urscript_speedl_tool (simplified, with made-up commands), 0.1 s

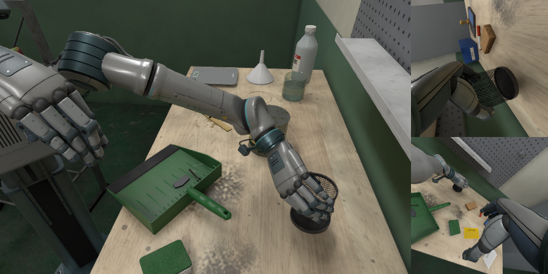R -200 218 276, 0 100 0, 96 0 -28, 93, tips 15 -10 122, 21 103 119, 4 105 123, -13 105 119, -28 101 98. L 210 447 340, 82 53 -19, 24 -2 97, 74, tips 17 -2 123, 21 -91 122, 4 -90 123, -12 -84 119, -28 -85 106. Camera 1461, -3 63 78, 100 4 0

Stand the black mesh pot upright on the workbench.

right: speedl(in_tool([0.000, 0.000, 0.000, 0.00, 0.00, 0.00]), a=5)
right: rq_move(0)
right: set_thumb([0.000, 0.000, 0.000])
right: set_index([0.000, 0.000, 0.000])
right: set_middle([0.000, 0.000, 0.000])
right: set_ring([0.000, 0.000, 0.000])
right: set_little([0.000, 0.000, 0.000])
left: speedl(in_tool([0.079, -0.005, 0.067, 0.00, 0.00, 0.00]), a=5)
left: rq_move(96)
left: set_thumb([0.001, -0.010, -0.010])
left: set_index([0.000, 0.000, 0.000])
left: set_middle([0.000, 0.000, 0.000])
left: set_ring([0.000, 0.000, 0.000])
left: set_little([0.000, 0.000, 0.000])
